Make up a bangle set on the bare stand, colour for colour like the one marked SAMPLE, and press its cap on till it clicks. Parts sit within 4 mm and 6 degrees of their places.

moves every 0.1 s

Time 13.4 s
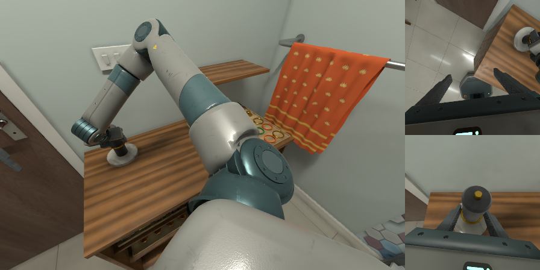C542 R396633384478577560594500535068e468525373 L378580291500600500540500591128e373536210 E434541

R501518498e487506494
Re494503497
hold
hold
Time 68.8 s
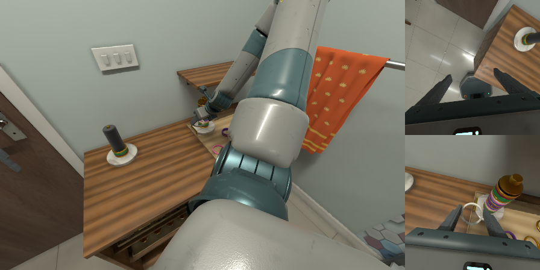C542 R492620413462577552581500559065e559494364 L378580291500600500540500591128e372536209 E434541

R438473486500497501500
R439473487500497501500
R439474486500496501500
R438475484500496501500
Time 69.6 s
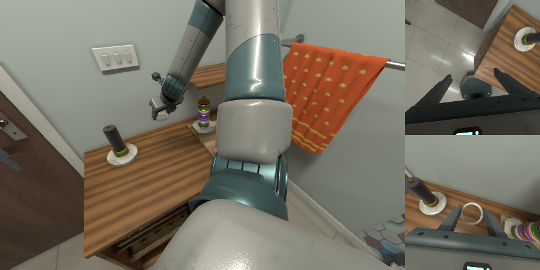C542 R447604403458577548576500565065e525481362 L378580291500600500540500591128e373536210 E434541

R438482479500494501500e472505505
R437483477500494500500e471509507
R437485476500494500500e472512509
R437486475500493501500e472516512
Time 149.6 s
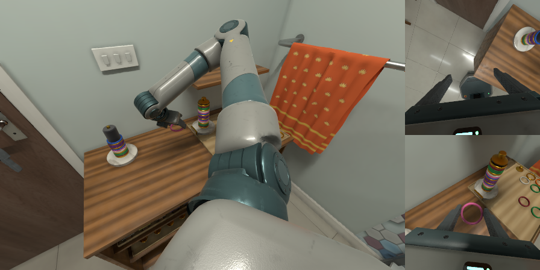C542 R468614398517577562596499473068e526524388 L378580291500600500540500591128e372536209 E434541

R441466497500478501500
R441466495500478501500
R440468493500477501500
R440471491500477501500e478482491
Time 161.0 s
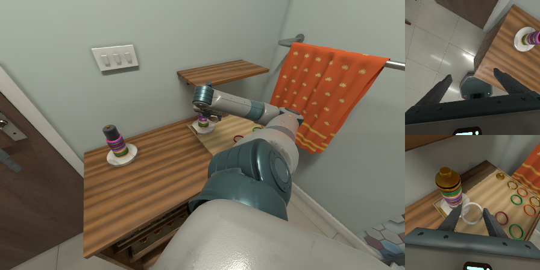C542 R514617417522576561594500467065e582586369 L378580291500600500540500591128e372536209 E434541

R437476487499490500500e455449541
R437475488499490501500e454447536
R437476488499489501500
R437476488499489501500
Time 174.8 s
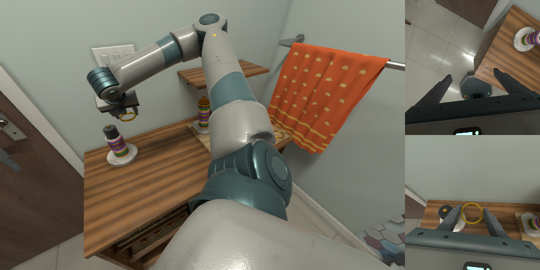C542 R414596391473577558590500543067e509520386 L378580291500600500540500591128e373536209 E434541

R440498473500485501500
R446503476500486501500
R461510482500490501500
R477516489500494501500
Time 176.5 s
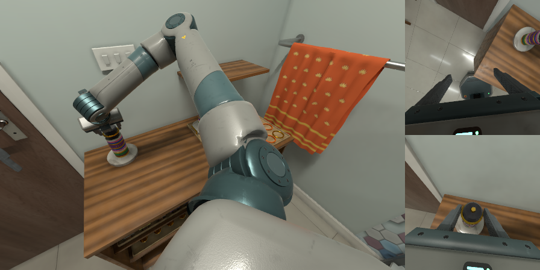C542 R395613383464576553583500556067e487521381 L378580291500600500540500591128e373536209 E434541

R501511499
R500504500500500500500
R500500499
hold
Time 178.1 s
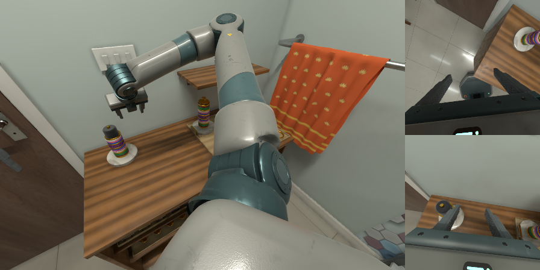C542 R424595395466577554585501552077e524522387 L378580291500600500540500591128e373536209 E434541

R563499526501503500500
R563503525501503500500
R563507523
R561509520500502499500
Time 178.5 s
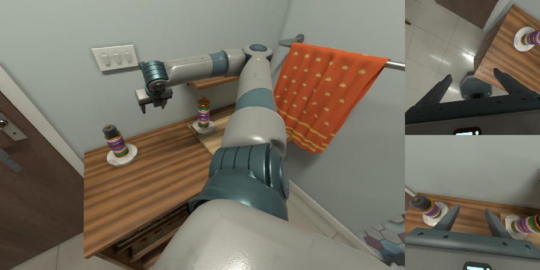C542 R446595404467576555586501550077e550544388 L378580291500600500540500591128e372536209 E434541

R561513518500502499500e552596483
R562516518501503499500
R565520518
R565522515
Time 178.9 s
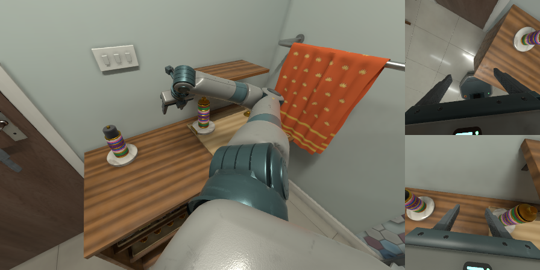C542 R467601410468577555587501549077e568579380 L378580291500600500540500591128e372536209 E434541

R564525513
R563527512
R562529510
R561531509
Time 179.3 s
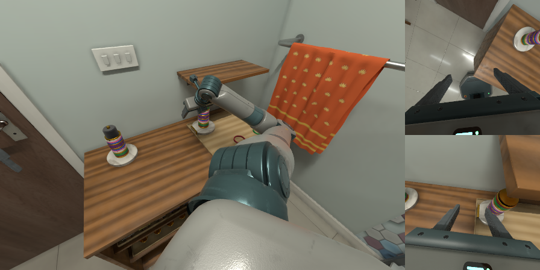C542 R489611414468577556587501549077e581603361 L378580291500600500540500591128e372536209 E434541

R561531506
R561531503500502499500
R562530500500503499500
R562529497500503500500
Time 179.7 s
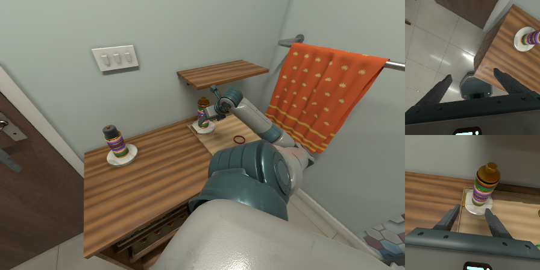C542 R510622416469577556588501547077e593614340 L378580291500600500540500591128e372536209 E434541

R562527493501504500500e524519440
R563525489501505500500e521516439
R563522484500506499500e518513440
R563520480500507499500e516509439
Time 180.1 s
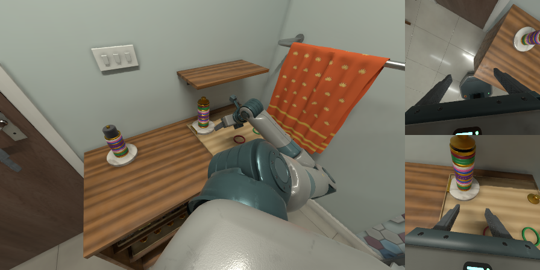C542 R532632413472577558590501543077e601620318 L377580291500600500540500591128e372536209 E434541

R561517475500508500500e514507438
R560514471500509500500e511505437
R558510466500511500500e509502436
R556508462500512499500e505501437
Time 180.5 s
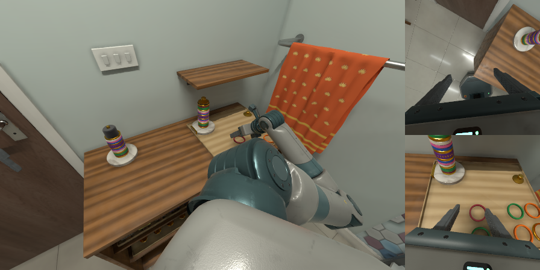C542 R554637403478577560594501533077e606622295 L377580291500600500540500591128e372536210 E434541

R544512466500510499500e499504445
R531517475500507500500
R516515486500504500500
hold
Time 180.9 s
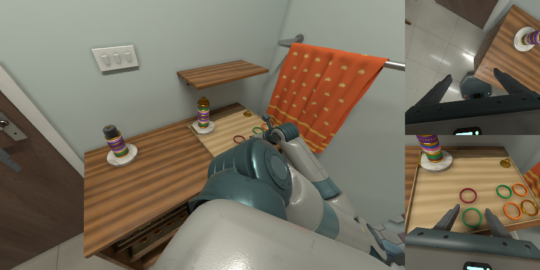C542 R566643394485577562597501523077e604624279 L377580291500600500540500591128e372536210 E434541

R502502497
hold
hold
R501507498
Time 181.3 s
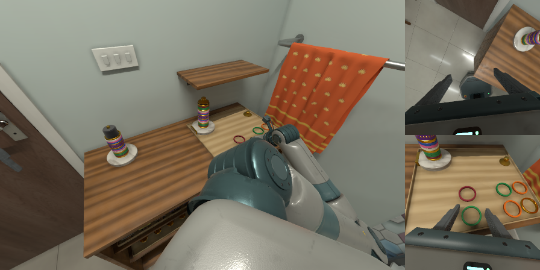C542 R567643393485577562597500523077e604624278 L377580291500600500540500591128e372536210 E434541

R502515498
R502518498
R501515498e492509493
R501508498e494507496
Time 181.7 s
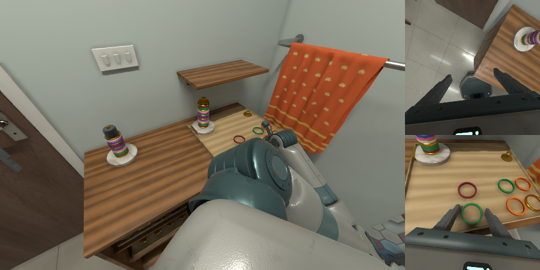C542 R567649393485577562597500523077e602626275 L377580291500600500540500591128e372536210 E434541

hold
hold
R500499499500500500483
hold
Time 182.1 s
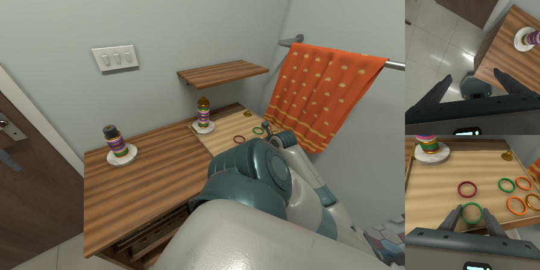C542 R567650393485577562597500523065e601627275 L377580291500600500540500591128e372536210 E434541

R500499499
hold
R500497499
R500485500
R498471503500498500500e513486516
R491459513500493500500e520478533
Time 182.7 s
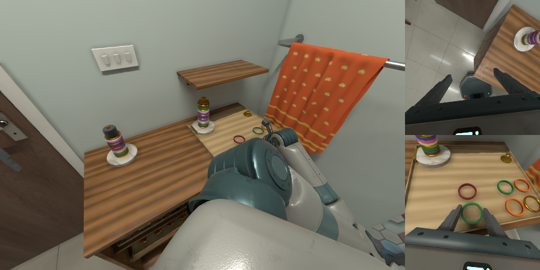C542 R567646393485577562597500524065e603625277 L377580291500600500540500591128e372536210 E434541

R483454524500489500500e523472548
R473453531500486500500e521470559
R467455532500485500500e515470563
R461457530501485500500e508473563
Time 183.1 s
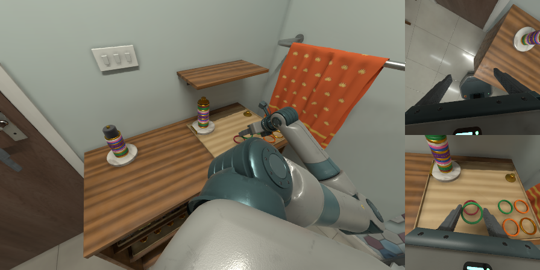C542 R559630403476577559592500538065e611614296 L377580291500600500540500591128e372536210 E434541

R456459526501487500500e503475562
R451462522501489501500e497478561
R448466518501491501500e492479559
R444471514500492501500e482491560
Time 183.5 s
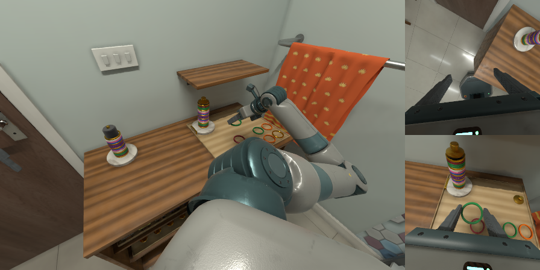C542 R542616412467577555586500551065e611606317 L377580291500600500540500591128e372536210 E434541

R442474510500494500500e473499561
R440477506501496500500e471497558
R438480502501497500500e473488555
R437483498
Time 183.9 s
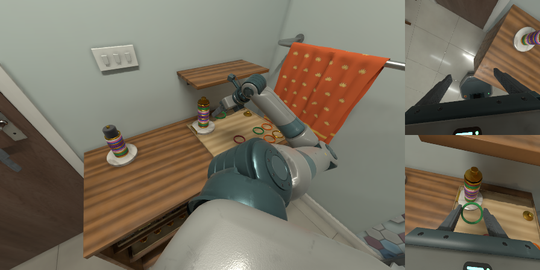C542 R520609415464577553583500556065e602604338 L377580291500600500540500591128e372536209 E434541

R438486496
R437488494500501501500
R437491492
R437491490500501500500
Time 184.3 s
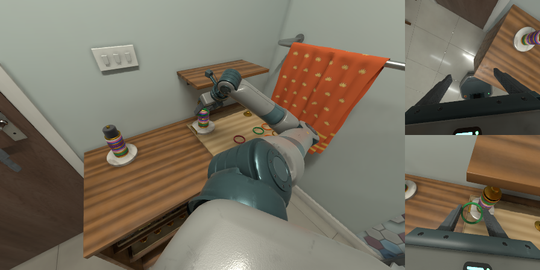C542 R498605414464577553583500556065e592595356 L377580291500600500540500591128e372536209 E434541

R438492489500501500500
R438492488
R438492487500501501500
R438491485
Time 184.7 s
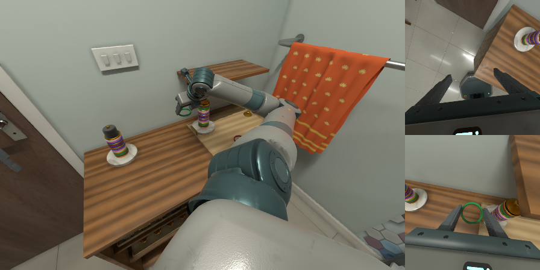C542 R475602411465577554584500554065e578580374 L378580291500600500540500591128e372536209 E434541

R438492484
R438492483
R439492482500500500500
R439492480
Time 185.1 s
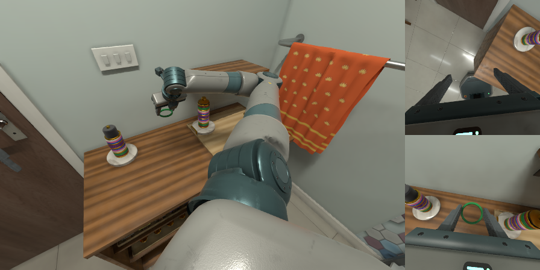C542 R453600406466577554584500554065e559558386 L378580291500600500540500591128e372536209 E434541

R439492479
R439493477500499501500
R440493477
R441493475
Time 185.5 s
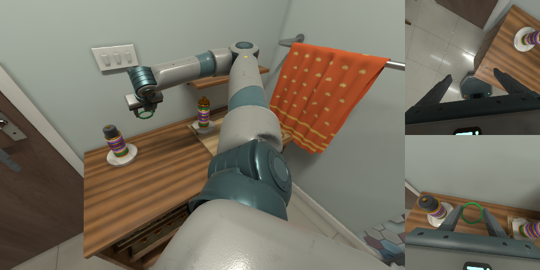C542 R431598399466576555584500554065e534536390 L378580291500600500540500591128e373536209 E434541

R441493474500498501500e429453490
R441492473
R442493473500498500500
R445496474499498500500e435468478
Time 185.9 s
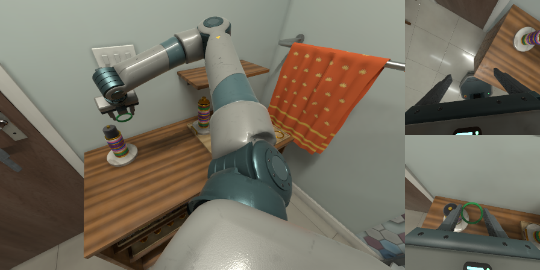C542 R410596390465576554584500555065e509521386 L378580291500600500540500591128e373536209 E434541

R451502476e442476478
R465509482500498501500
R480515488
R492512495
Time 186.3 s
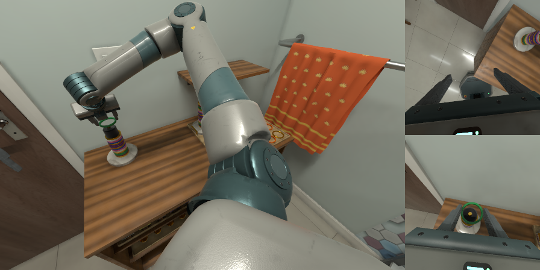C542 R396599384464577553583500556065e493515380 L378580291500600500540500591128e373535210 E434541

R498506498
hold
R501499498
hold
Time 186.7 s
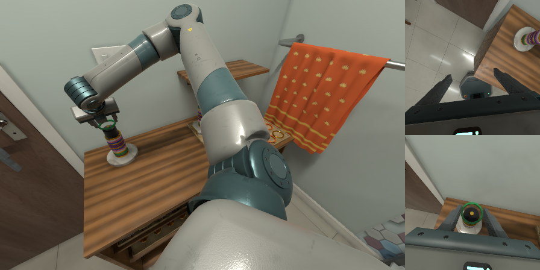C542 R395601383463576553582500557065e491516380 L378580291500600500540500591128e373535209 E434541

hold
hold
R501503499
R501508498
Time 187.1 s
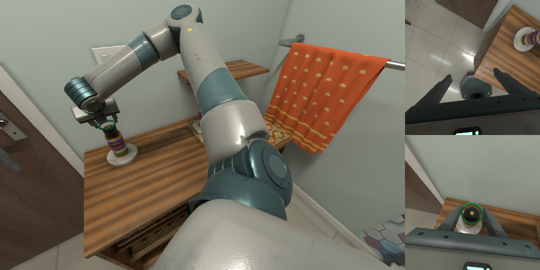C542 R395602383463577553582500557065e491516380 L378580291500600500540500591128e373535209 E434541

R501512498
R501514498
R501518499
R500521499e491514503
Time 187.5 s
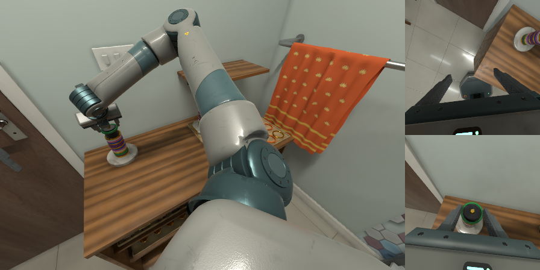C542 R395608383463576553582500557065e489518381 L378580291500600500540500591128e373536209 E434541

R500521498e491515503
R500516498500500500523
R501509498
hold
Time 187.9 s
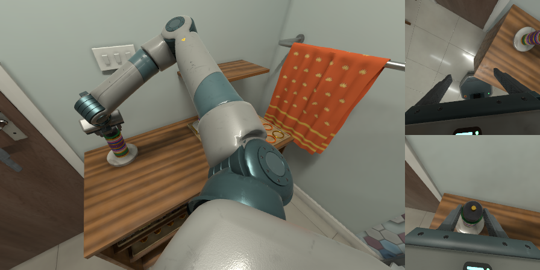C542 R395614383464577553583500556065e487522381 L378580291500600500540500591128e373536209 E434541

R501500499
hold
hold
hold
hold
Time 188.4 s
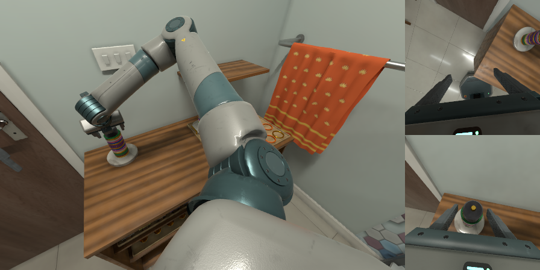C542 R395614383464577553582500557088e487522381 L378580291500600500540500591128e373536209 E434541

R506487491
R512475484
R522461481500502500500
R531456486500504500500e524480499
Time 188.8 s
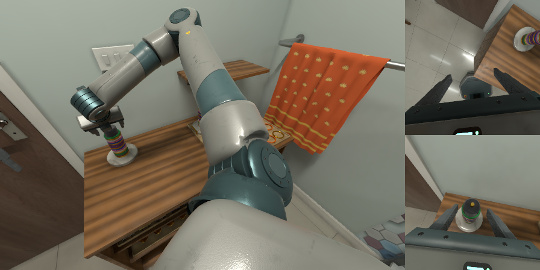C542 R400605379464576553583500556088e490518381 L378580291500600500540500591128e373536209 E434541

R539461504500508500500e534487504
R545471524500511500489e542497509
R550481538500513499500e547504511
R552486542500514499500e549510512
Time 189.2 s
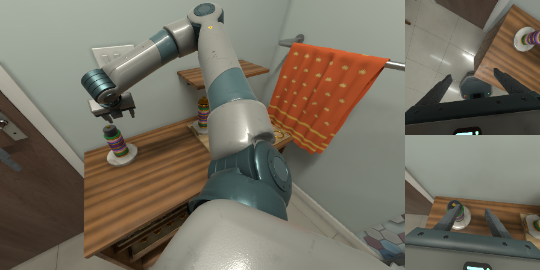C542 R416595387471577557589501545077e505515383 L378580291500600500540500591128e373535209 E434541

R554489540500514499500e549515511
R555492538500513500500
R558496535500512500500
R559500533501512499500
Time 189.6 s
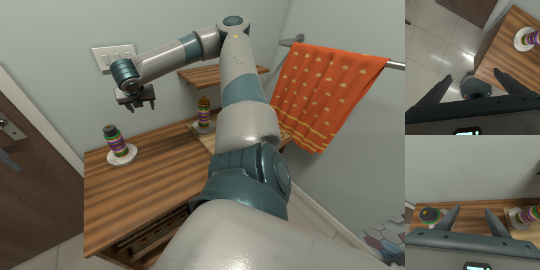C542 R436593401480577560595501531077e525522387 L378580291500600500540500591128e373535209 E434541

R561504530501511499500
R561507527501510499500e554548505
R562510524501509500500
R563513522501509500500
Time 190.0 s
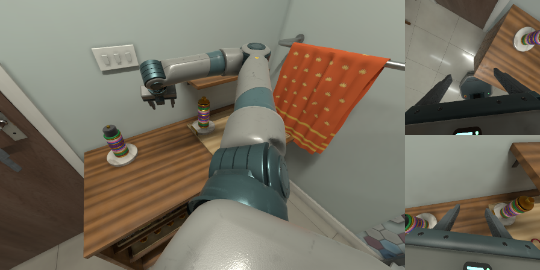C542 R457596410487577563598501520077e546539389 L378580291500600500540500591128e372536209 E434541

R563517519501508499500
R562520516500507499500
R562522512500506499500e541590476
R562524510501506499500e539583469
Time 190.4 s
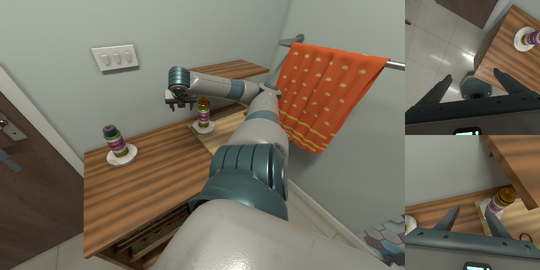C542 R478603416491577563599501512077e563571383 L378580291500600500540500591128e372536209 E434541

R562526508501506499500e540572463
R562527508501505499500e544554459
R562527507501505499500e545541456
R563526507501505499500
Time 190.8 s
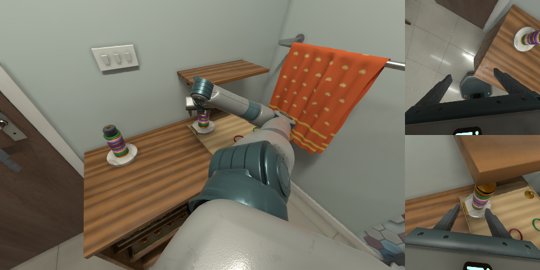C542 R500613419495577563600501507077e578594369 L378580291500600500540500591128e372536209 E434541

R562526507501505499500
R561526507501504499500
R561526507501504499500
R562526507501505499500e529525448
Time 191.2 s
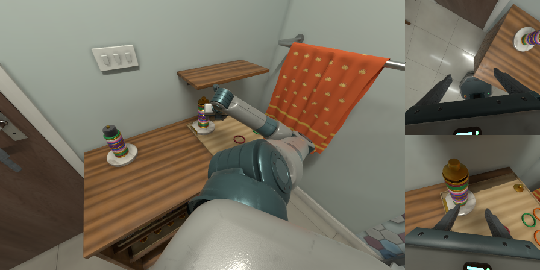C542 R521623422499577564600500502077e592605350 L378580291500600500540500591128e372536209 E434541

R562525507501506500500e522526449
R562523507501506500500e519522452
R563522507500507500500e517516456
R564520507500508499500e517510460
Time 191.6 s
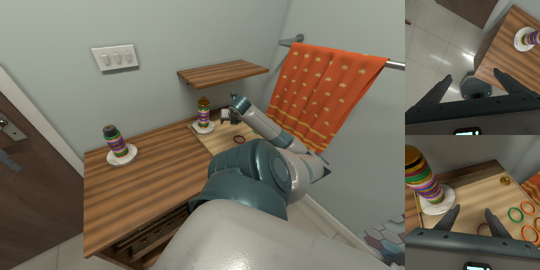C542 R543632425503577564600501494077e600613332 L377580291500600500540500591128e372536209 E434541

R564518507501509499500e514506465
R565516508501510499500e512504469
R566513508501511500500e509503475
R567509509500513500500e507501481
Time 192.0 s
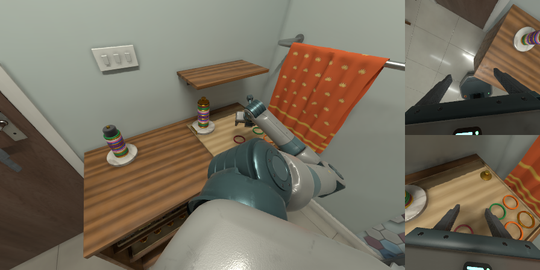C542 R567638428511577563598500482077e604615321 L377580291500600500540500591128e372536210 E434541

R567506509500515500500e505500488
R565503509501516499500e503499494
R553508507501514499500
R538512504501511499500
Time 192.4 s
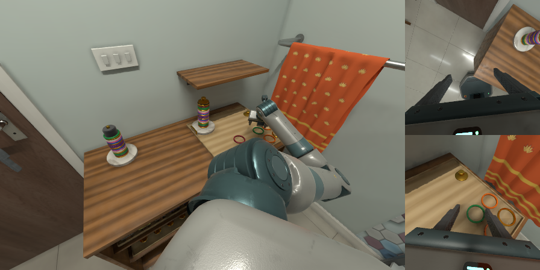C542 R588641431522577560594500465077e606615317 L377580291500600500540500591128e372536210 E434541

R520511502
R508506500500503500500
hold
hold
hold
